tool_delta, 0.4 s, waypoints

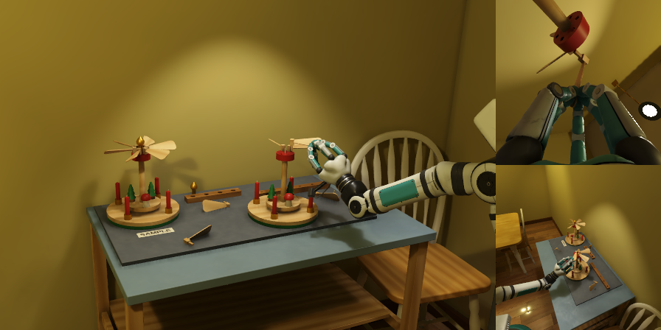R 219 514 1683, -50 -47 73, 37 -87 -32, 3, tips 0 -11 146, 10 -3 146, 5 7 147, -6 7 147, -12 -5 146. Base. Camera 772, 1 33 95, 100 -2 0

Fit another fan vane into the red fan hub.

R495483494498504502497t499509495i483503489m490487489r510487489l508507494 B500500500
